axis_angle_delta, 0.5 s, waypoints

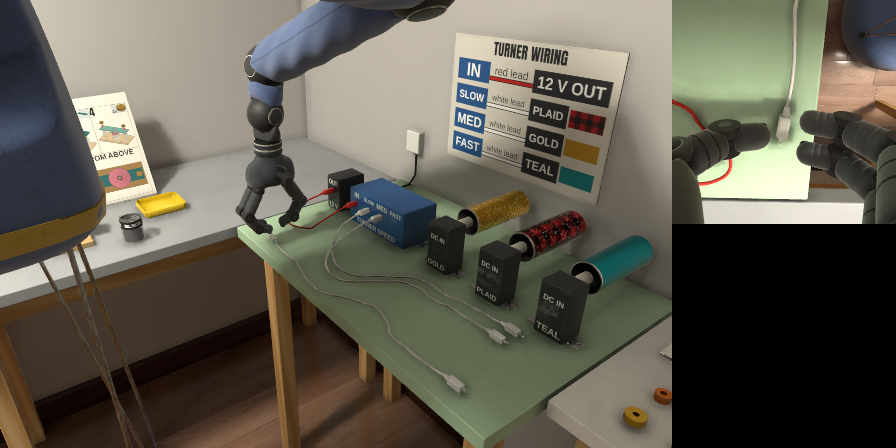R 591 247 42, 0 1 -100, -100 9 0, 23, tips 0 -23 159, 15 22 160, -15 22 160. Base. Camera 54 -701 586, 54 71 -45, 79 -61 -2

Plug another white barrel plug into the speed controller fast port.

position: -0.2 -0.1 -4.3; rotation: -0.01 0.73 -0.69 0.2; gripper: 2.3; thumb: 0.0 0.0 0.0; index: 0.0 0.1 0.0; middle: 0.0 0.0 0.0
base: 0.0 0.0 0.0
